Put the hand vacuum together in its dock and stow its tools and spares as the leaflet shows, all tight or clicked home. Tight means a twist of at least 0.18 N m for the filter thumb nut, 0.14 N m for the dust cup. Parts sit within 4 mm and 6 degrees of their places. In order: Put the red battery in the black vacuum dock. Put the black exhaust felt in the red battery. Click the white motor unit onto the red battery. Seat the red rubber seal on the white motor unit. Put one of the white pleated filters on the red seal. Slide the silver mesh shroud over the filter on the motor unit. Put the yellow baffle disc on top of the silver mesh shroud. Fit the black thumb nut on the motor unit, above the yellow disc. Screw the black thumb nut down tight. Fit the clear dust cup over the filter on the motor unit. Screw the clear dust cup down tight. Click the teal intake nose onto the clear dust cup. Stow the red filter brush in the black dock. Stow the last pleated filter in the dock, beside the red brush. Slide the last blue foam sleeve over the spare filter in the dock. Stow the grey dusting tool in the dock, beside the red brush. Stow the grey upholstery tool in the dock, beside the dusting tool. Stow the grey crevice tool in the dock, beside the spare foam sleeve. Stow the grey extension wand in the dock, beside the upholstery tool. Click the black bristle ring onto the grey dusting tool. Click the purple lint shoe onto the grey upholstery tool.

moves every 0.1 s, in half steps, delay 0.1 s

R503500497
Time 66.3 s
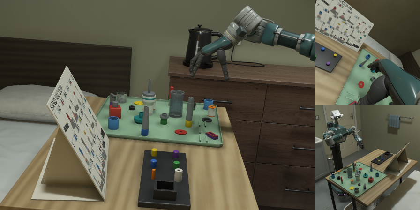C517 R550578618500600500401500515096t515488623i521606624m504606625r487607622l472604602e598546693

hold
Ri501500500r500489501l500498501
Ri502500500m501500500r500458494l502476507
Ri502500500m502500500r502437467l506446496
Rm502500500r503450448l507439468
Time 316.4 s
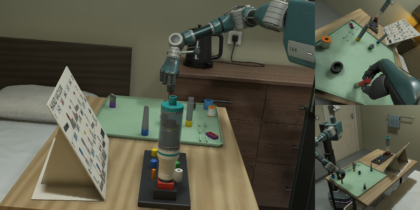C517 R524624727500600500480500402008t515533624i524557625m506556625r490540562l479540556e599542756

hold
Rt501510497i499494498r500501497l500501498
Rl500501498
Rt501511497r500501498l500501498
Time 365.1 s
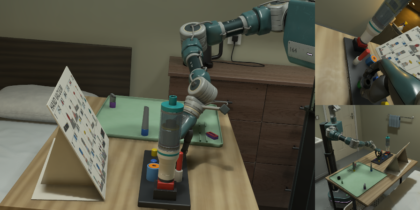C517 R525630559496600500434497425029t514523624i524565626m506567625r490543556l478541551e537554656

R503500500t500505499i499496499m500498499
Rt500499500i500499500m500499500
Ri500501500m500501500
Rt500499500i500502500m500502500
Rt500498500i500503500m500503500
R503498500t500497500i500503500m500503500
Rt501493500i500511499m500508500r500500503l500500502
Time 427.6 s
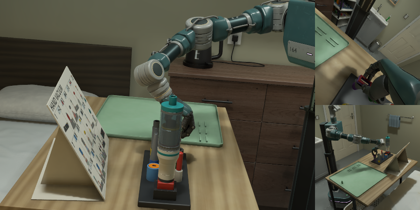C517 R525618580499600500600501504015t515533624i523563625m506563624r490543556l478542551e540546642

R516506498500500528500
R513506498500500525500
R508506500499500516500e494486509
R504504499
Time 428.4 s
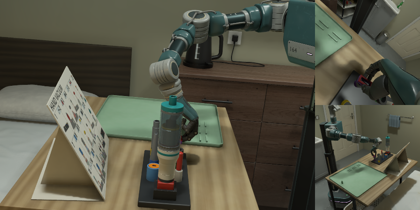C517 R526620580481598500598519504015t515533624i523563625m506563624r490543556l478542551e537542647

R494504500501500493500
R497506500500500486500
R497506500500500477500
R497508500500500475500
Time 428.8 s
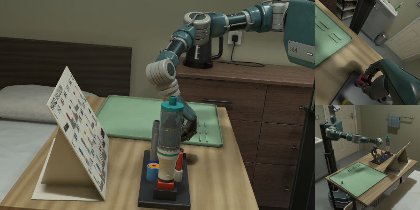C517 R525620580486599500599514504015t515533624i523563625m506563623r490543556l478542551e538543645

R500508500501500479500
R501508501501500487500
hold
hold
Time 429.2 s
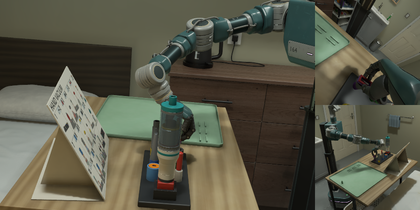C517 R525620580500600500600500504015t515533624i523563625m506563623r490543556l478542551e541548640

hold
R501500501
R503494500500500503500
R507492499500500511500
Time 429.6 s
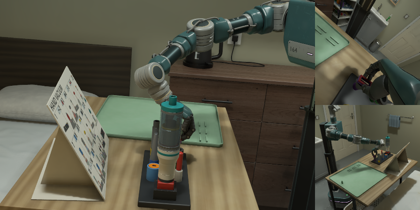C517 R525620580500600500600500504015t515533624i523563625m506563623r490543556l478542551e541548640

R513492498500500523500
R516496498499500527500e483468531
R514502500499500524500
R508506500499500516500
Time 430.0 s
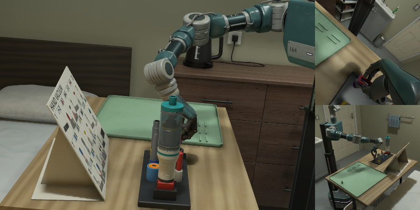C517 R526620580484599500599516504015t515533624i523563625m506563623r490543556l478542551e537542646

R504506499
R499504499
R499502499
R497500500
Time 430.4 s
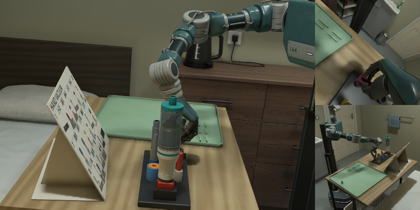C517 R526621580481598499598519504015t515533624i523563625m506563623r490543556l478542551e537542647

R497500500t503523491
R497502500501500493500
R499502499501500487500
R500502500501500479500
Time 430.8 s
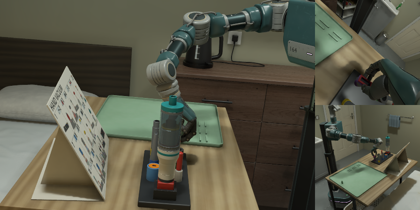C517 R525621580486599500599514504015t515533624i523563625m506563623r490543556l478542551e538544645

R500502500500500475500
R501502501501500479500
R501500501500500489500
R503498500501500496500
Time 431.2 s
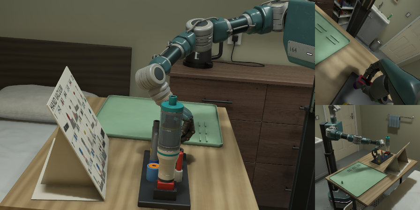C517 R525622580499600500600501504015t515533624i523563625m506563623r490543556l478542551e541548641

hold
R504500499500500500500
R504500501
hold
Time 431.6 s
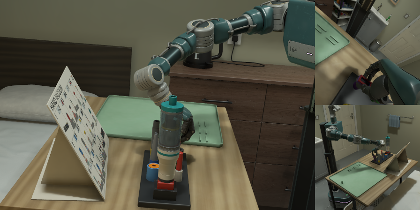C517 R525622580500600500600500504015t515533624i523563625m506563623r490543556l478542551e542549639

hold
hold
R504502499t503530487i498485495m499484492
R504506499t503531486i498484494m499483491
R503510500t504532485i498483494m499482491
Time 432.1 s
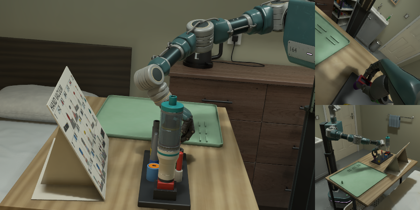C517 R525622580500600500600500504015t515533624i523563625m506563623r490543556l478542551e542549639

R503514500t504533485
R503518500
R503522500
hold
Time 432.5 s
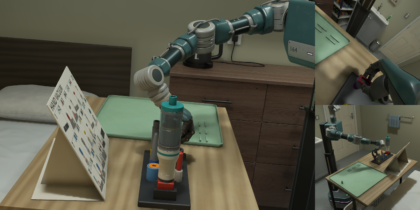C517 R525623580500600500600500504015t516533624i524563624m506562623r490543556l478542551e542550638

Rt504535483m500486495
R504510501
R504502501
R504496501
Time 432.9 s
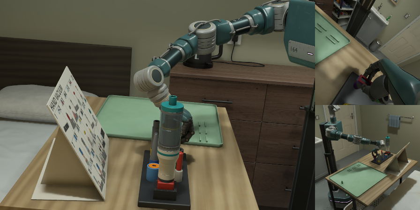C517 R525623580500600500600500504015t516533624i524563625m506562623r490543556l478542551e542549638

R504492501
R504490501
R504488501
hold
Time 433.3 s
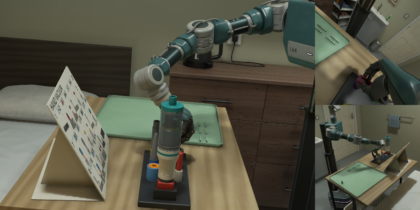C517 R525621580500600500600500504015t515533624i524563625m507563624r490543556l478542551e541549640

hold
R503498500
Rm499484493
hold
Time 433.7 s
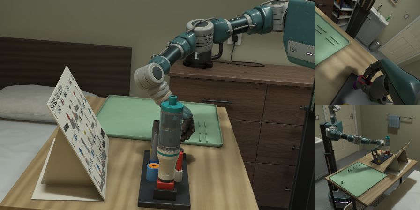C517 R525621580500600500600500504015t515533624i524563625m507563624r490543556l478542551e541548640

hold
hold
R504498501
hold
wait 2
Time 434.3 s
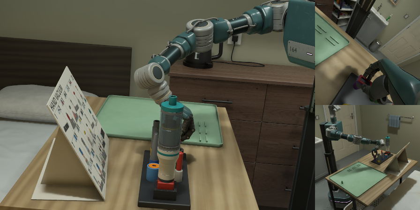C517 R525621580500600500600500504015t515533624i524563625m507563624r490543556l478542551e541548640

R504504501500504500500t504527488i497486495m499487494
R504508501500506500500t503521492i498489497m499490496
R504510501t503517495i498491498m499492497
R503506500t502514496i499493498m499493498
Rt501513496m499494498
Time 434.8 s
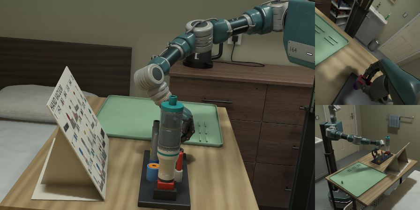C517 R525622580500600500600500501016t516533624i524564625m506563624r490543556l478542551e541549641

R503502500t501512496i499494498m500495498
Rt501511497i500495499m500496499
Rt501510498i500496499
Rt500509498m500497499
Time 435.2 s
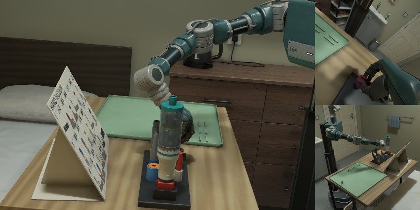C517 R525622580500600500600500501017t516532624i524564625m506563624r490543556l478542551e541549640

Rt500505498i499498499m500498499
R504500501t500500499i499500500m500499500
Rt500499500i500501500m500501500
Rt500499500i500502500m500502500
Rt500499500i500503500m500503500
Rt500498500i500503500m500503500
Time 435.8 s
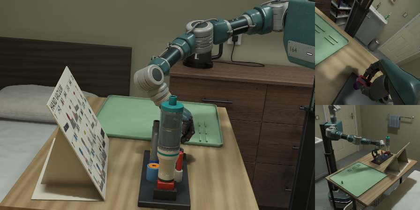C517 R525622580500600500600500501021t516529624i523565625m506564624r490543556l478542551e541549641

R504498499
Rt500497500m500501500r500499501l500499501
Rr500498503l501498503
R504494501m500501501r500497505l501498506e499492493
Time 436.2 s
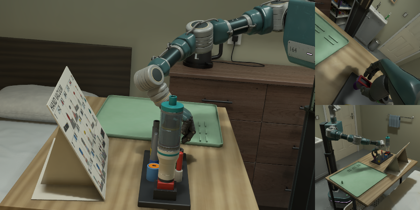C517 R525622580500600500600500501026t516526624i523568625m506567624r490542557l478541552e541549640

R509470503r500499506l500499503
R513442504r500499504l500500502
R523412511l500500502
R534398517r500500502e474442553
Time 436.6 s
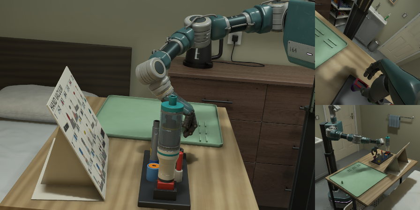C517 R526615580500600500600500501027t516526624i523568625m506568625r490540563l478540556e539545643

R541390521t499499500r500500502e477436555
R544392521r500500502l500500502e484438551
R544394521r500500502
R543402519
